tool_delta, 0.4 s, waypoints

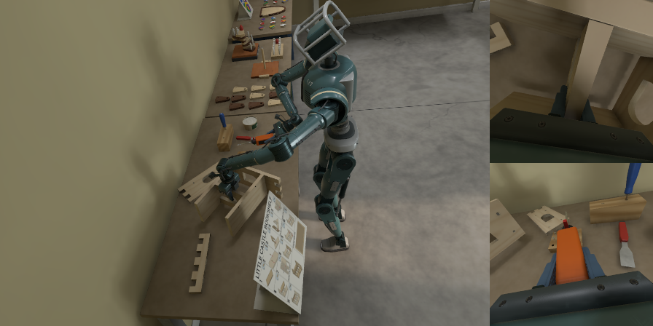R -96 1273 1531, -90 44 -9, -10 0 99, 42. L -277 1252 1101, 0 100 -2, 57 1 82, 18. Base. Camera 1386, -12 68 72, 99 17 0

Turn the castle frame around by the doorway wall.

R500500498500501500490 L502504486496500466482 B500500500
